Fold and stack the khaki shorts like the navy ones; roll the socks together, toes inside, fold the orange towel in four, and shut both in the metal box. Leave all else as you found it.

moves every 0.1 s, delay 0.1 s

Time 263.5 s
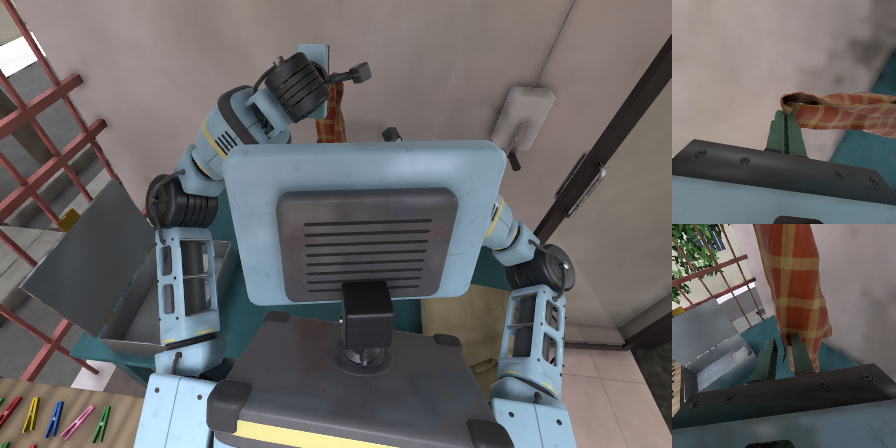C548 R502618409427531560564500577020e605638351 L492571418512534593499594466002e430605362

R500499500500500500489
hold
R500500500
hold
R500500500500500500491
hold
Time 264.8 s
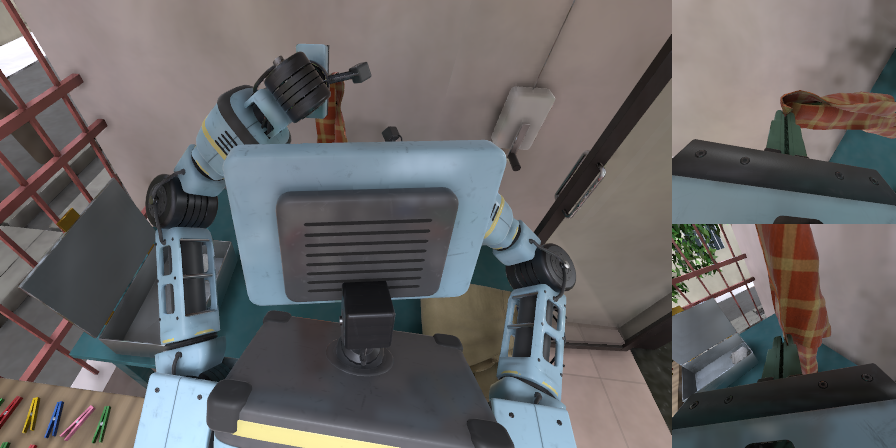C548 R503617408428531561564498577002e605638351 L492570418512534593499594466002e430605362

R508494498502501495500 L499498500
R509493498502502494500 L499498500
R509491497502502494500 L498498500501500501500
R510491497503502493500 L498498500
R512490496503502493500 L498498500
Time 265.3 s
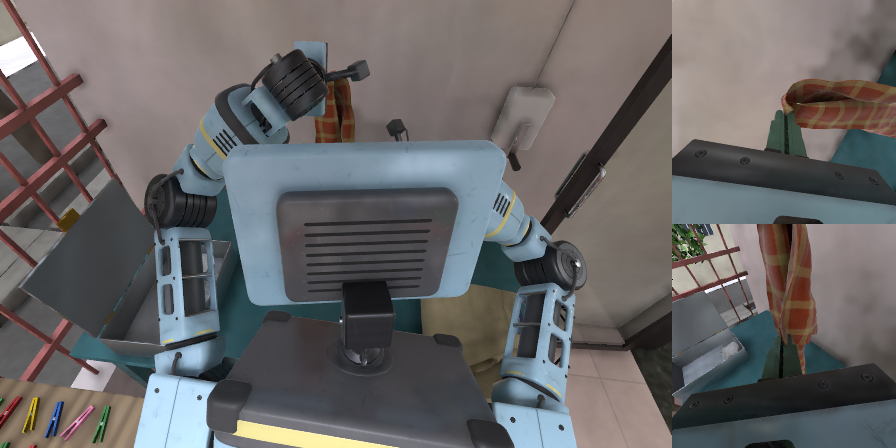C548 R508613407433536565566489575002e607633349 L491569418512533593498594467002e430604361

R513490496503502493500 L498497500
R513489496503503492500 L498497500501500500500
R514489496503503492500 L498498501
R514488496503503492500 L497498501501501501500
R514487496504502491500e505485491 L498497501
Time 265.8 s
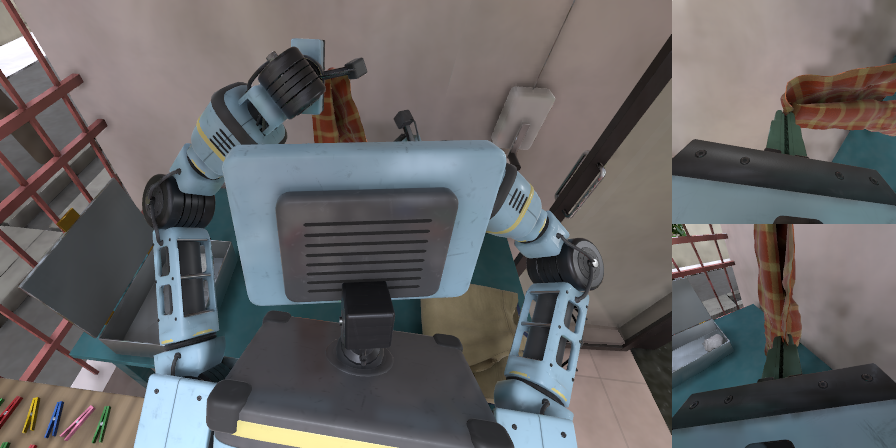C548 R515607406441540570566474570002e609626346 L490568418512532594498595468002e429604361

R514487496504503490500e505484490 L498496500
R515486495504503491500 L498496500
R514486496504503491500 L497497500501500500500
R512485497504503490500 L497496500501500501500
R510485498504503490500 L497496500501500501500
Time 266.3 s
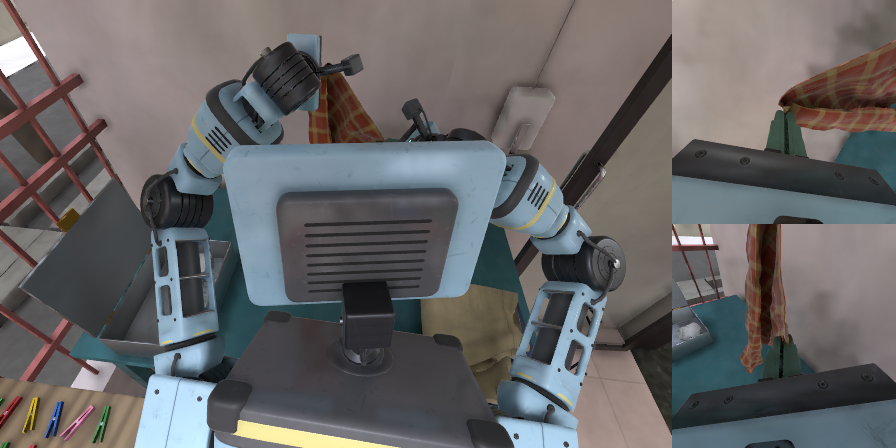C548 R523599404452543577564457564002e611618342 L489566418513532594497595468002e429604361

R509484498504503490500 L497495500
R508483499504503490500 L497495501501500500500
R506481500505504489500 L497495501502500500500
R505481501505504487500e486488502 L496494501503500500500
R505480501505504487500e484493506 L495493500
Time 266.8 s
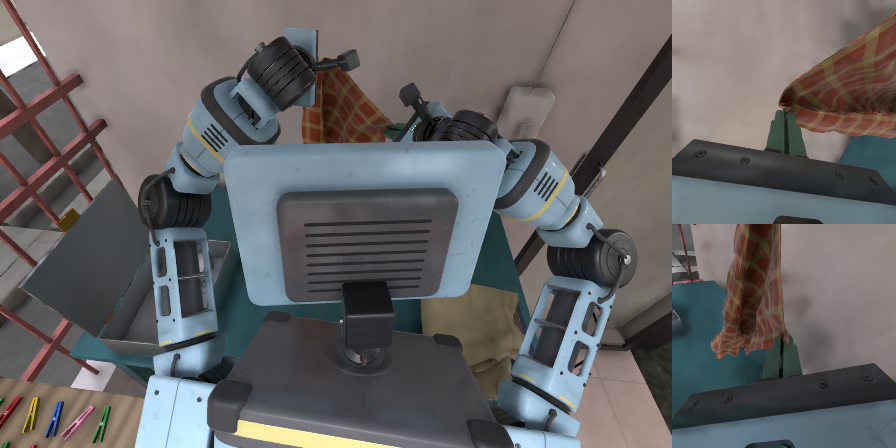C548 R528590404466543583557439555002e608609339 L487564418513530595496595471002e428603360

R505480503506504488500e484494506 L496493500502500499500
R505479503506504488500e484492504 L497493501503500499500
R504478503506504487500e483492504 L496492501503500500500
R504477504506505488500e482492504 L496491500503500500500
R505478504506505488500e483492503 L496492500503500499500
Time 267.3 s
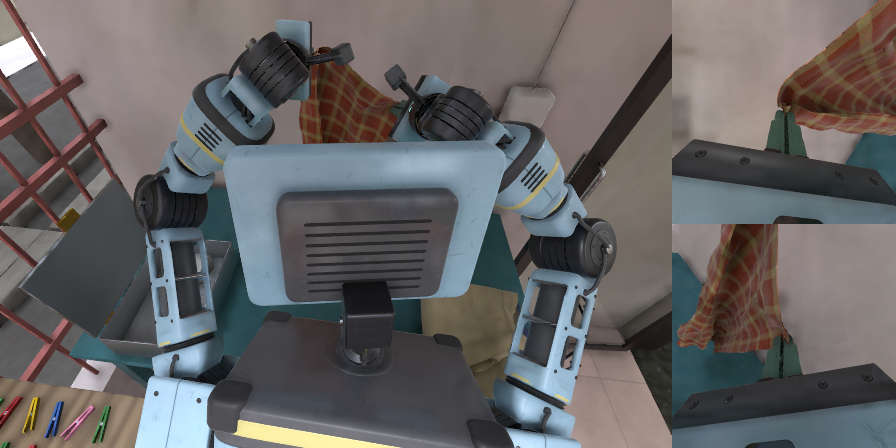C548 R530578405482539590545422543002e599605341 L485559418513525596496597475002e427602359

R505478504506504488500e484494503 L497492500503500499500
R504479505505503489500e484494502 L497491500e502501501
R503479505505504489500e486491499 L497491501502500500500e504502502
R504479504505504489500e486491499 L497492501503500500500e503502502
R503479504505503489500e486494500 L496492500503500499500e501501501
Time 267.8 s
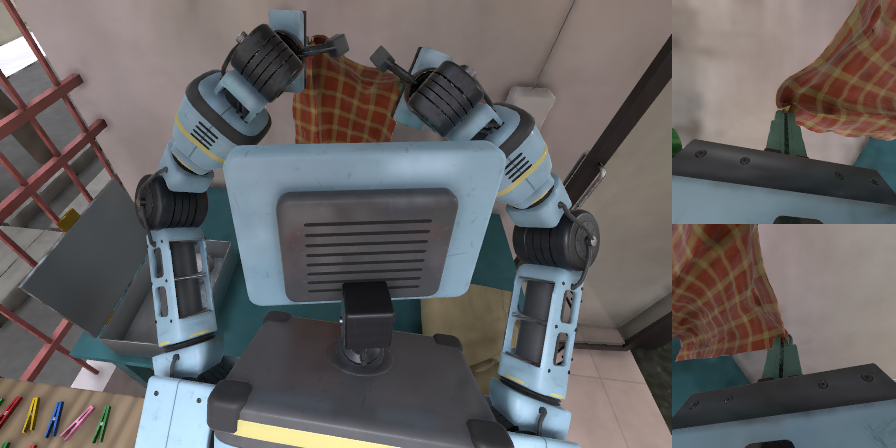C548 R532566408496531595529410531002e590601341 L483555418513521597497598479002e427602359

R503481504505503490500e488494499 L496493500502500499500
R502481503505503491500e489494499 L497493501502500500500
R502482503505503491500e488497501 L497492500502500500500
R502484504504503492500e489498501 L497493500502500499500
R502486504503502492500e490497500 L497495501502500499500e503502503
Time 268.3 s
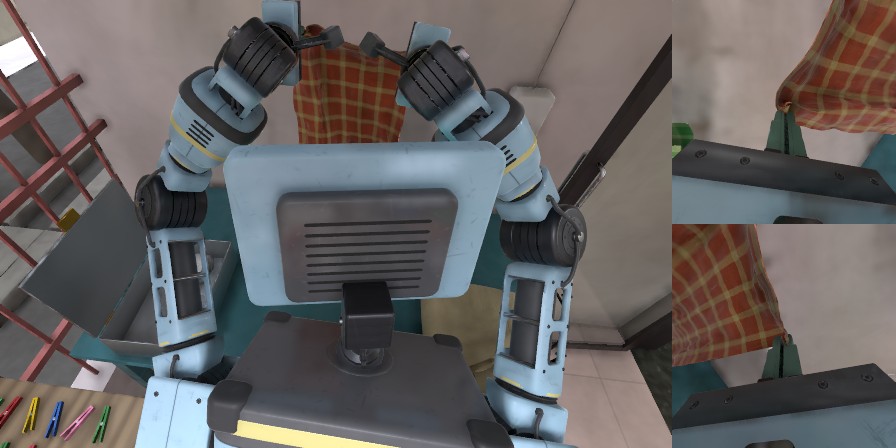C548 R534556410507522597514403521002e583598341 L481551418513517598498599483002e427602359

R502486502503502493500e492497500 L498495501e506503503
R502487501504502494500e492498500 L499496500501500500500e505503503
R501489501503502494500e493498500 L498496499502500500500
R501491502502502495500e494499500 L498497500
R500495501
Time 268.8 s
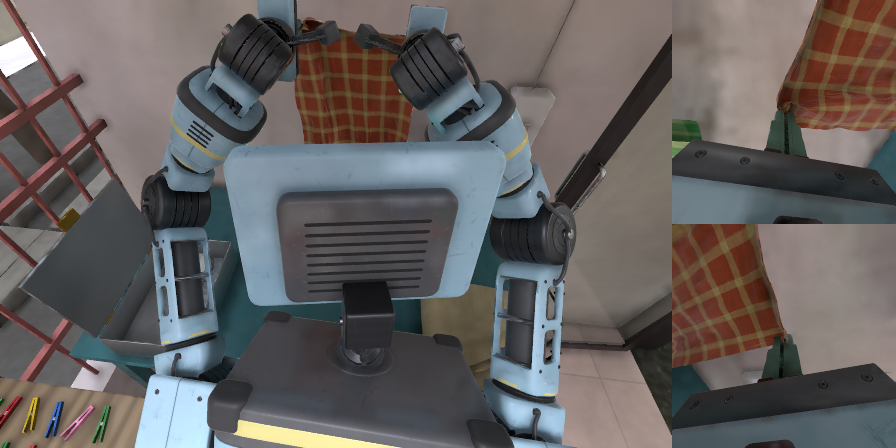C548 R534549411513515598503401515002e578596340 L480548418513514598498599486002e428603360

R500499500501500499500
hold
hold
hold
hold
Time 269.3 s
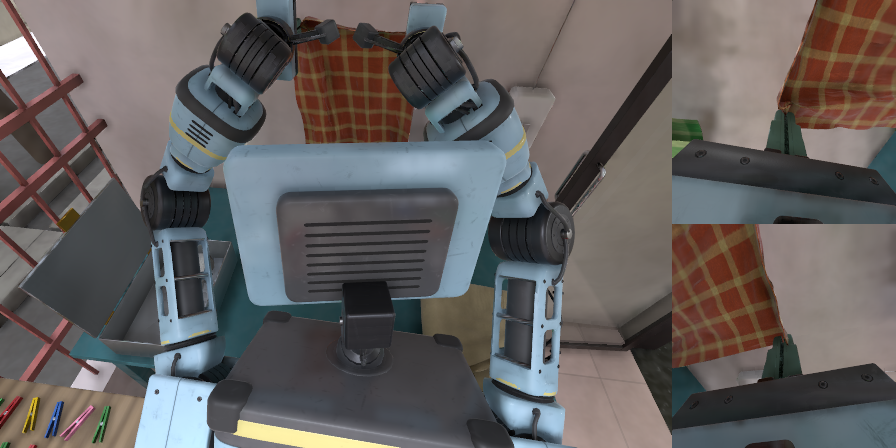C548 R534548411513514598502401513002e578596340 L480548419513514598498599486002e428603360

hold
hold
hold
hold
hold
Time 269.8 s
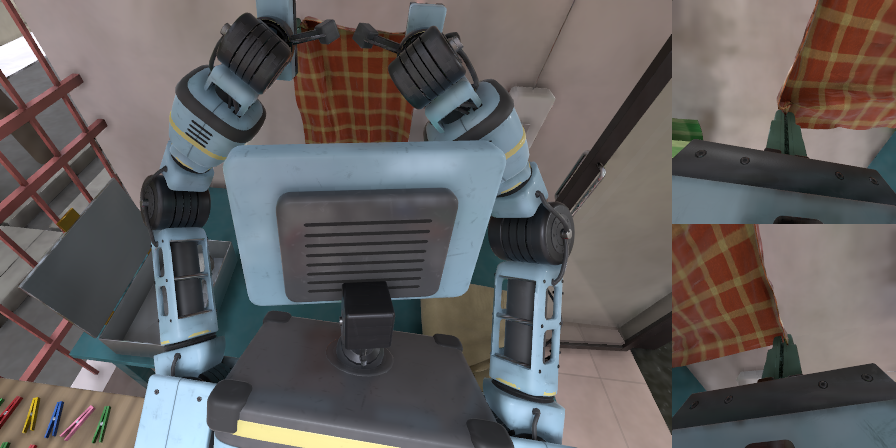C548 R534548411513514598502401514002e577596340 L480548418513514598498599486002e428603360

hold
hold
hold
hold
hold
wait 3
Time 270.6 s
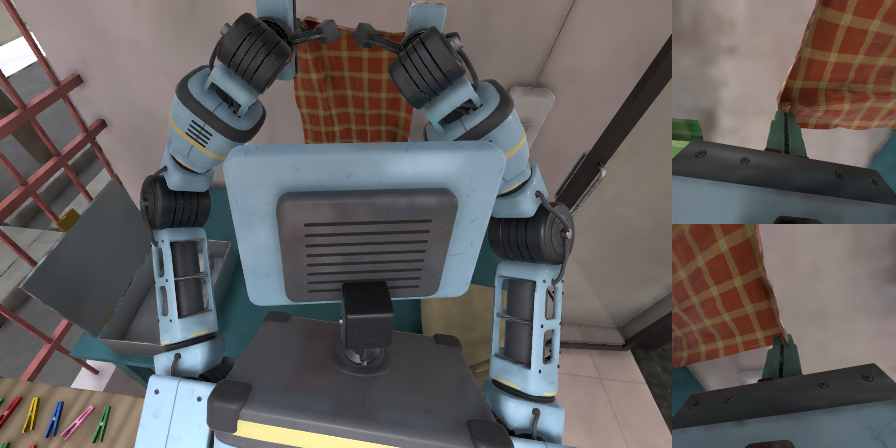C548 R534548411513514598502401514002e577596340 L480548418513514598498599486002e428603360

hold
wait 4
R500505500499500500500 L500505500499500500500
R500511500498500500500 L500511500498500500500
R501514501497500501500 L500514501498500501500
R501516500497500501500 L499516501497500501500
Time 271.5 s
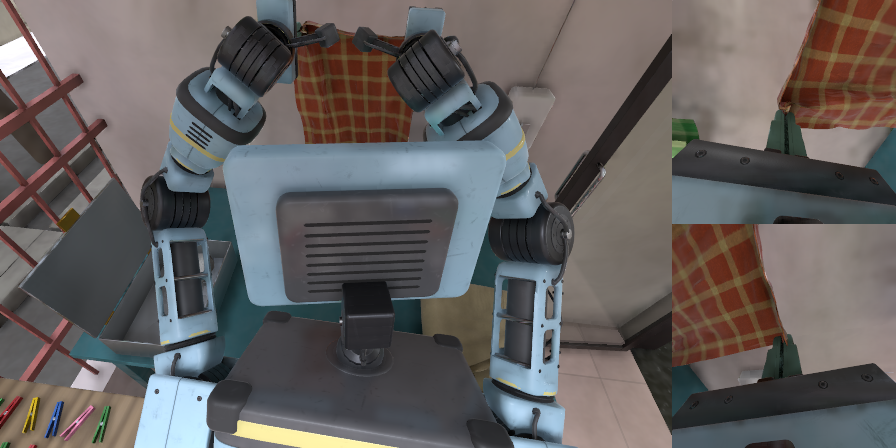C548 R534550411513515598502401515002e578597341 L480550418513515598498599485002e428604361

R501517500497500500500 L499517500497500500500
R501518500497500500500 L499518500497500500500
R501520500496500501500 L500520500496500501500
R501522500496500501500 L499522500496500501500
R501522499496500501500 L499523501496500501500
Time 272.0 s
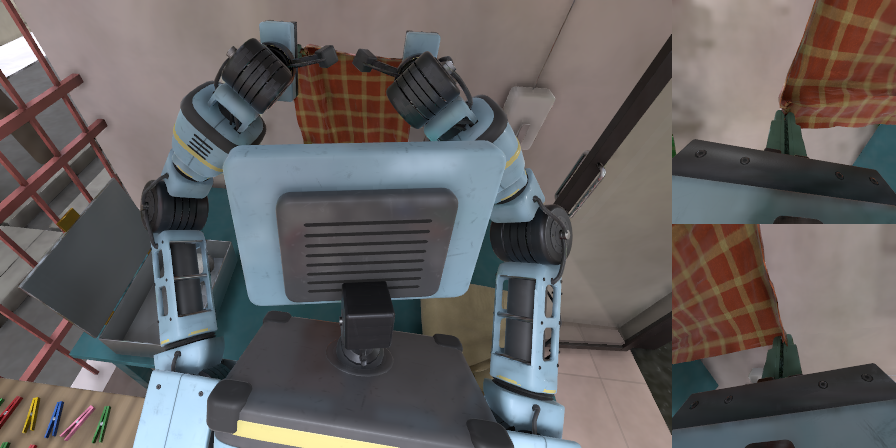C548 R535560411513521597503402521002e581602344 L480560418513521597497598479002e425609363

R501523500496500501500 L499523501496500501500
R501524500496500501500 L499524500495500501500
R501525500495500501500 L499524500495500501500
R500525500495500500500 L499525501495500501500
R501524500495500500500 L500525501496500501500
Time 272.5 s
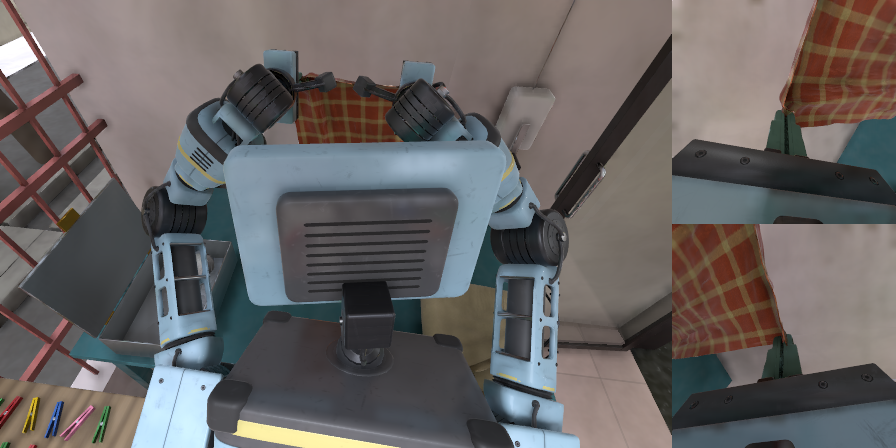C548 R535573411512529595504404529002e585608347 L479573419513529595496596471002e422615365

R501525502495500501500 L500526502496500501500
R501525504495500501500 L501526505495500501500
R502525511496500501500 L502525511495500501500
R503525517496500501500 L504525516496500501500e497511503
R504525522496500501500 L505525521496500501500
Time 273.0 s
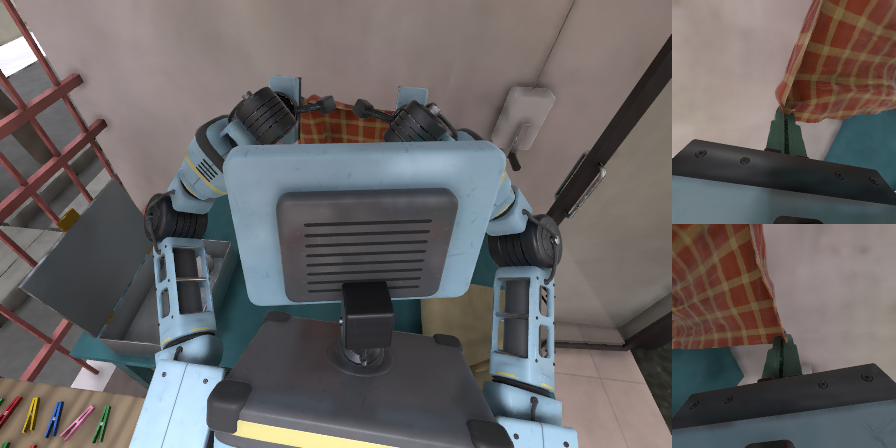C548 R536587413512537592505407537002e587616351 L479587421513537592495593463002e420622367

R504525523496500501500 L505524524496500501500
R504524523495500501500 L504523523496500501500
R505523521495500501500e500507503 L504523521496500501500
R504523520496500501500 L504523520495500501500
R504522519496500501500 L505522520495500501500
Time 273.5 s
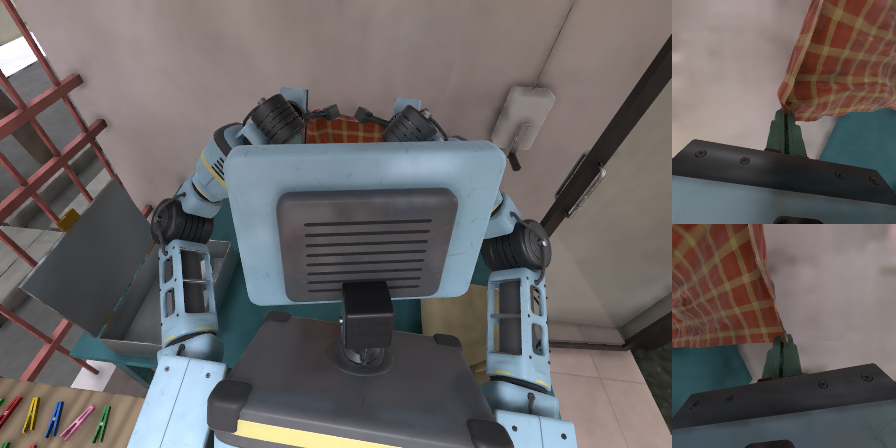C548 R537601426512545588506411545002e587622353 L481600433512545589494590456002e420628370

R504522519495500500500 L505522519496500501500
R504521519496500501500 L503521519496500501500
R503520518496500501500 L503520518496500501500
R504519518496500501500 L504519517496500501500
R504518517496500501500 L504518517496500501500
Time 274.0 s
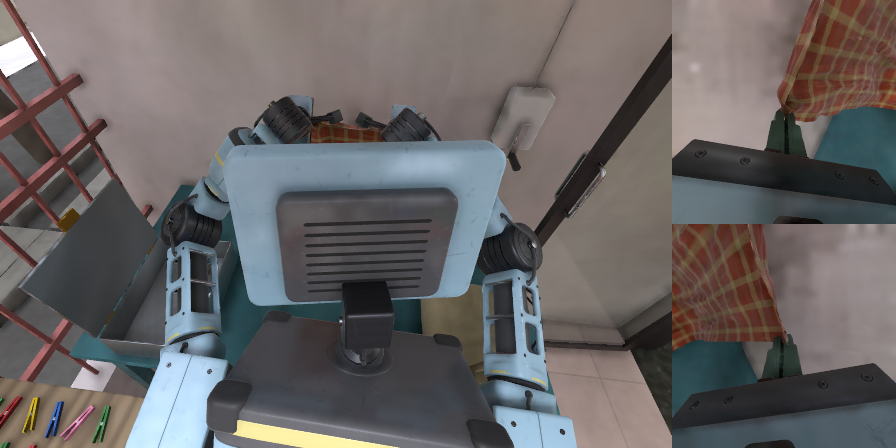C548 R539613436511552584507415552002e585628355 L482612444511552584493585448002e424633372

R503518516496500501500 L503518517497500500500
R502517515497500500500 L503517515497500500500
R503515514497500500500 L503515514497500501500
R503514513497500501500 L503514513497500501500
R503513512497500501500 L503513512497500501500
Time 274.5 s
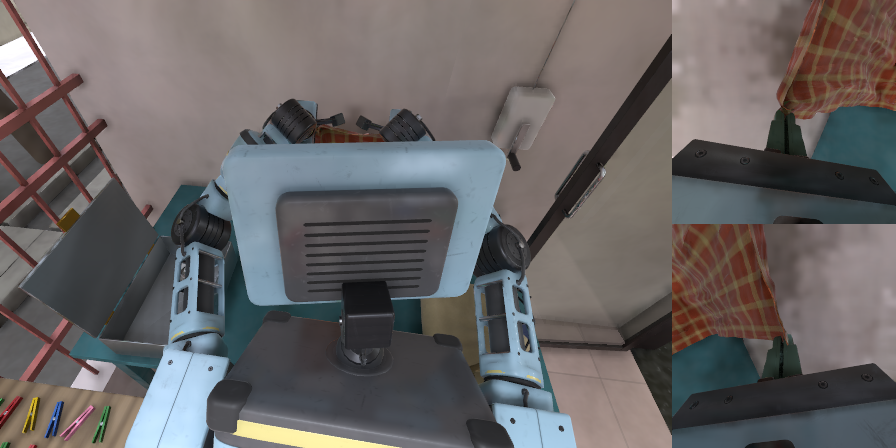C548 R540622445511558581507419558002e582631357 L484622453511558581492581442002e428636373

R502512511 L502512511497500500500
R502511509498500500500 L502510509498500500500
R501507506 L501506505
hold
hold
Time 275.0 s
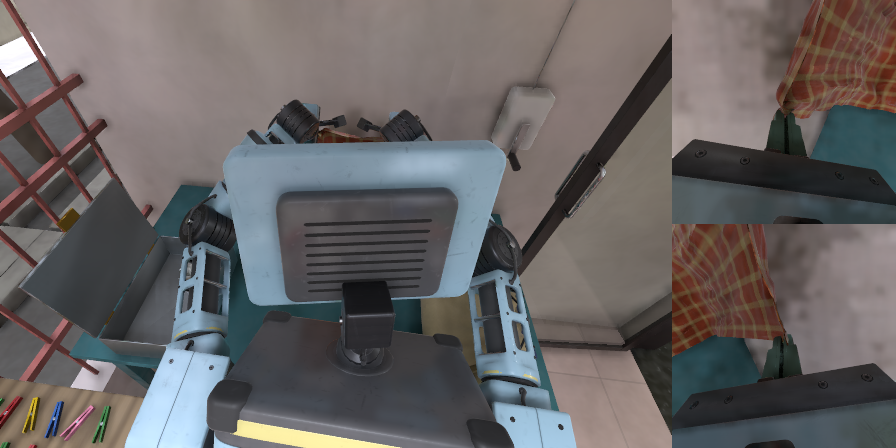C548 R541628451511562578508421561002e578632357 L484628458511561578492579439002e431638374

hold
E499502
E496517
E490545
E484575
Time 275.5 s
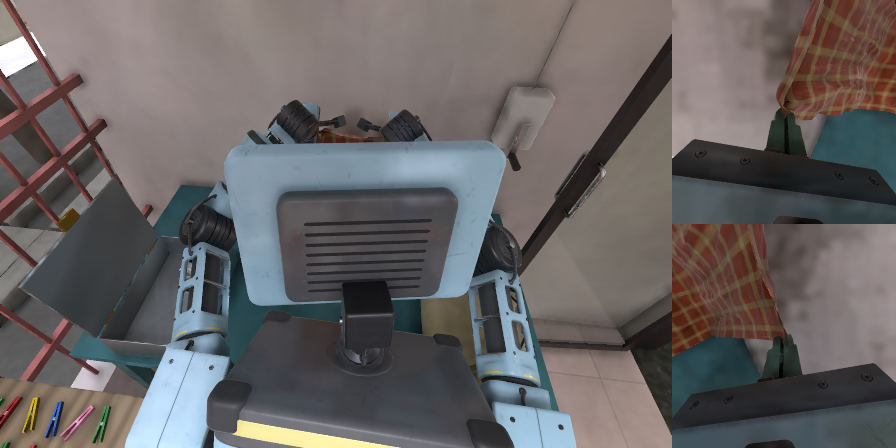C548 R541628451511561578508421561002e578632357 L484628458511561578492579439002e430638374

E480592
E481587
E487560
hold
hold
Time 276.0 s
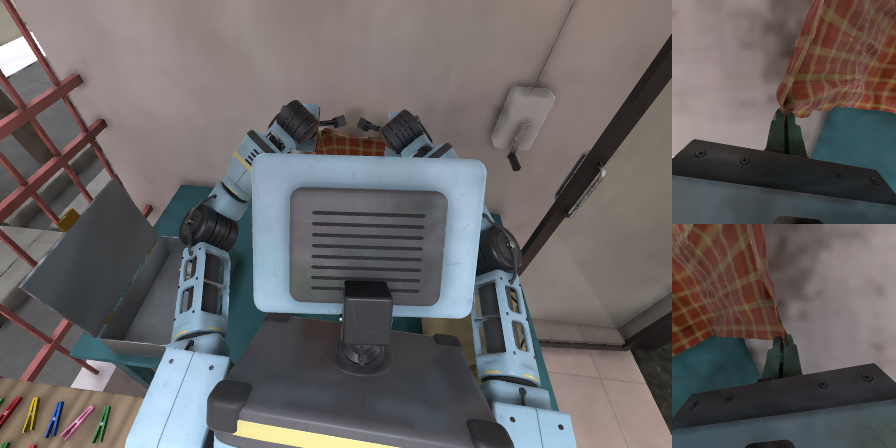C548 R541628451511561578508421561002e578632357 L484628458511561578492579439002e430638374

hold
hold
hold
hold
hold
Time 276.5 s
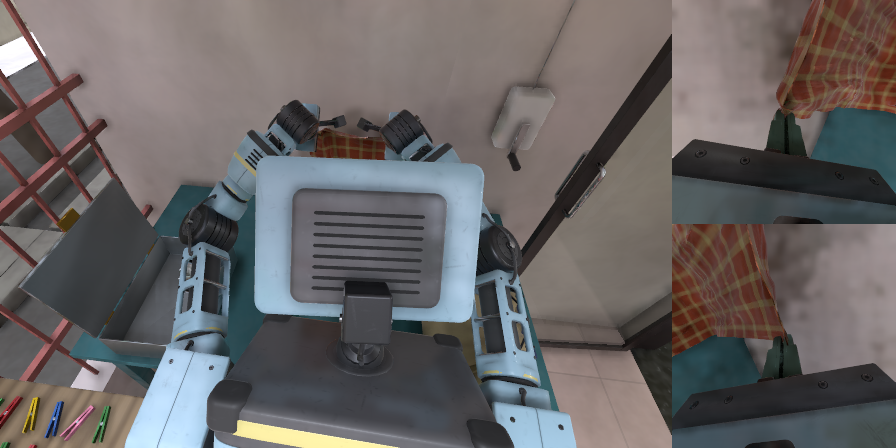C548 R541628451511561578508421561002e579632357 L484628458511561578492579439002e430638374

hold
hold
hold
hold
hold
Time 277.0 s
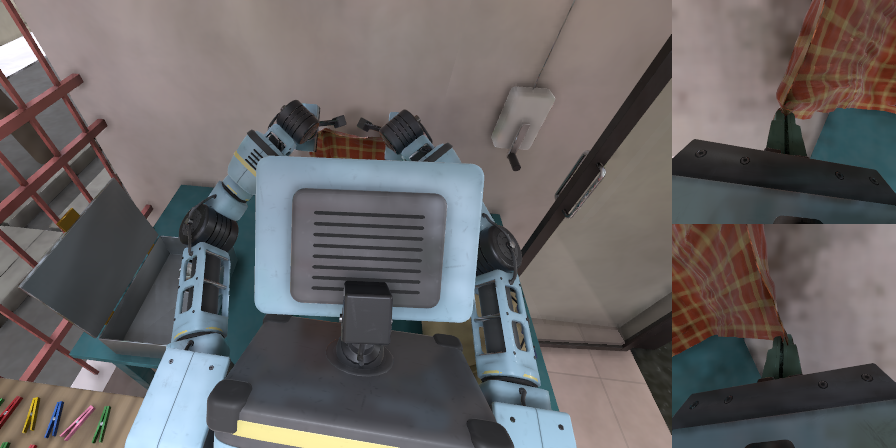C548 R541628451511561578508421561002e579632357 L484628458511561578492579439002e430638374

L500500500500500500510
L501502500499499500507
L503504499499499500510
L504504498499499499500
L504504496498499499509
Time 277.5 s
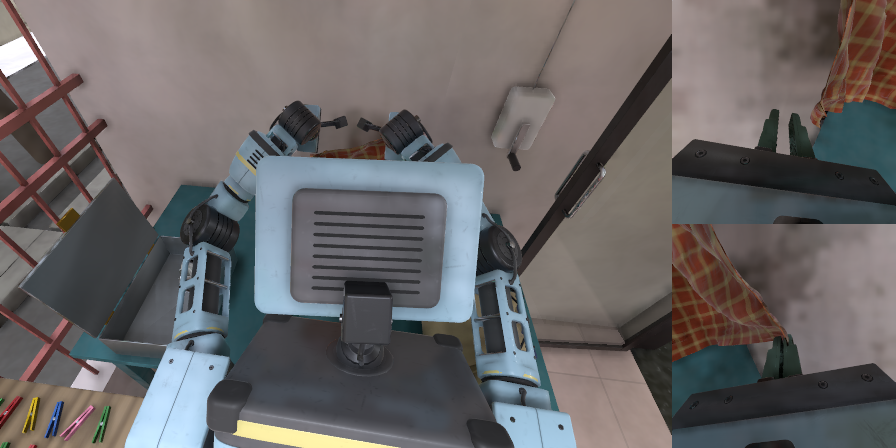C548 R541628451511561578508421561002e578632357 L485629458510562578493578438016e431638374

R503500499500499501500 L505504495
R506501499500498501500 L505505494499499499508
R508501499500497501500 L505507493498498498500
R509501499500496501500 L506508492497498497505
R511502499500496501500 L508510488496497496500
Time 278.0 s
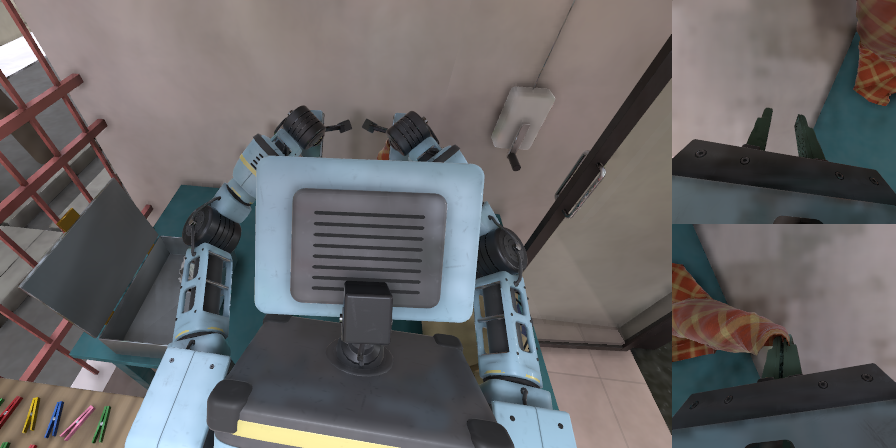C548 R543628450507561579507421561002e582633357 L488632455510564576496576436037e432639374

R512502498500495501500 L509512485495495495506
R513502498499495501500 L510514483494494495500
R514502498499495501500 L511516482494494495500
R514503498500494501500 L513517483494493494500e504506501
R515503499500494501500 L513518484494492493500
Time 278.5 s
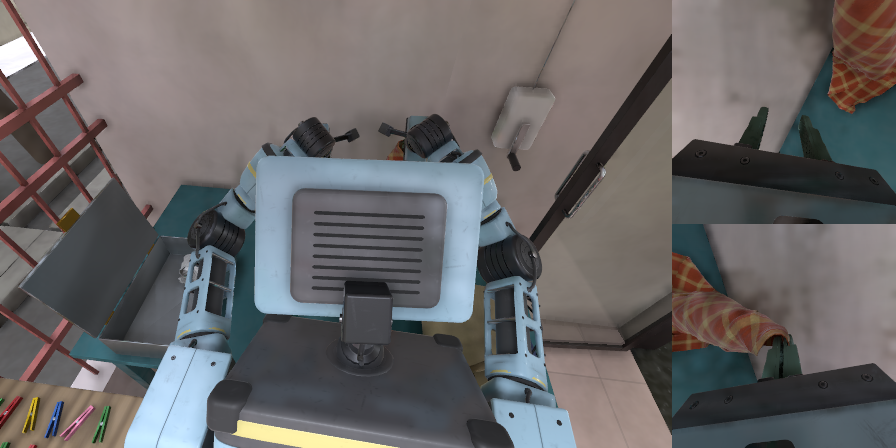C548 R550630449499562579502422562002e590637356 L493639446509571570510569429044e433643375

R515502498500494501500 L514521485493490493500
R515503498500494501500 L515524485492489492503
R515503498500494501500 L516526484492488492500
R515502498500494501500 L517528484493488492500
R515502498500495501500 L518528485493488492500
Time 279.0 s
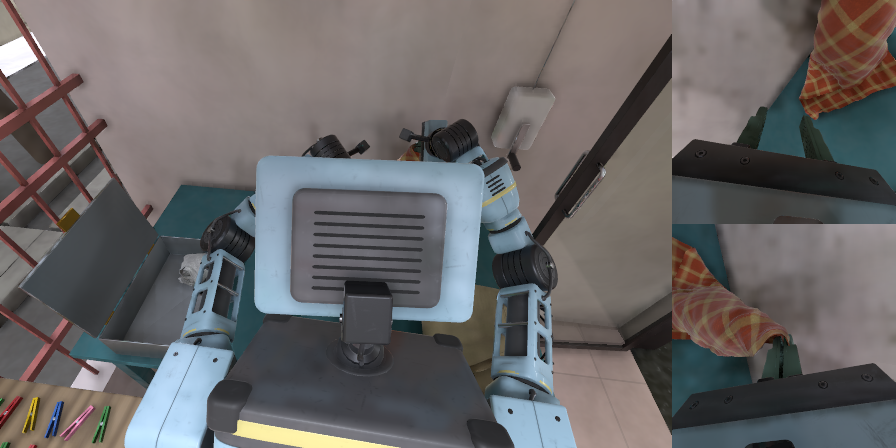C548 R558631448489562578497421562002e600641354 L501652437506579561534556424047e438649376

R514502498500495501500 L518529485492488492500
R514502498500495500500 L519529486492488492500e512512500
R512502498500495500500e513501495 L520529487493488493500e510506500
R511502498500496501500 L520527489493488493500e513507500
R510501498499496501500 L520525491492488492500
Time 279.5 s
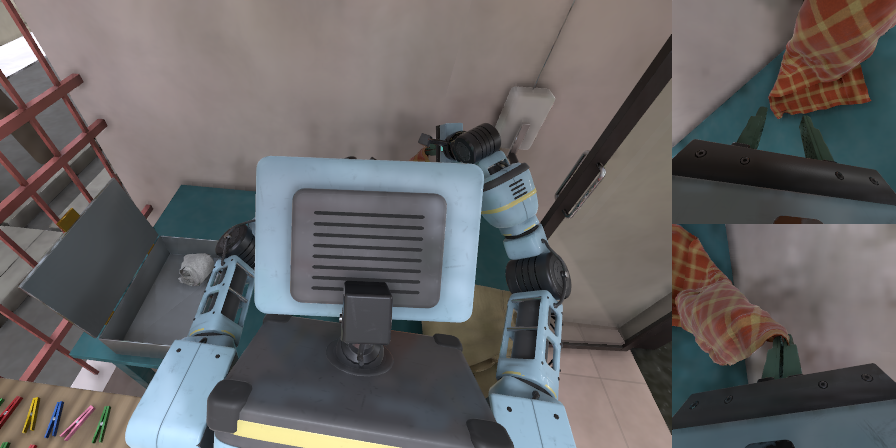C548 R566632446481561577492421561002e607644351 L511668429504586551558539429047e445656376

R508502499499496501500 L520523494493487492500
R507501500 L519520496494487493500
R504501500500499500500 L519518496494487494500
R501500499 L519517496494486495500
L519516497494486496500
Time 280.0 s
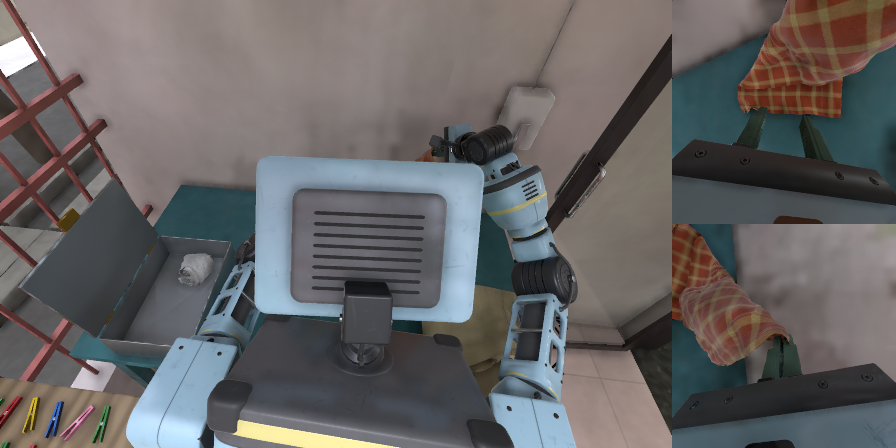C548 R569633446476562575490422561002e610645349 L522679425504592540579522442047e455662374

L519515497494486496500
L519513497494486496500
L518512497495487496500
L518512498495488496500
L518512498495488496500
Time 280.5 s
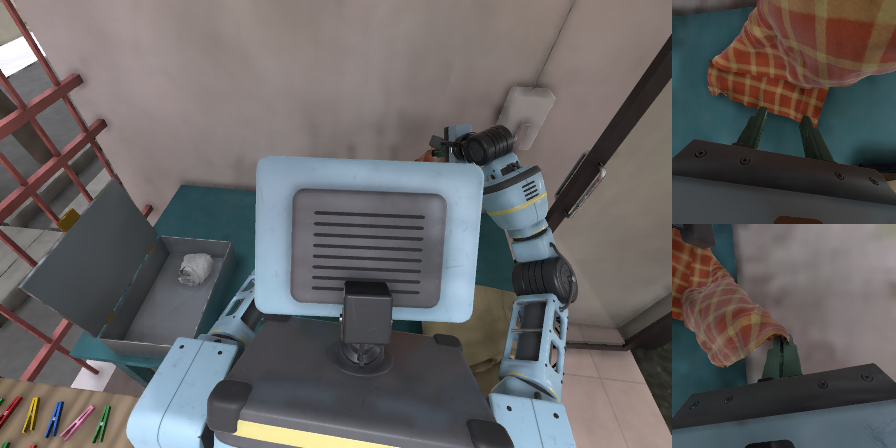C548 R569633446476562575490422561002e610645349 L532687423502595530592510463047e468663372

L517511497496488496500
L516511497496489496500
L515511498496489496500
L513509498496490497500
L508505499
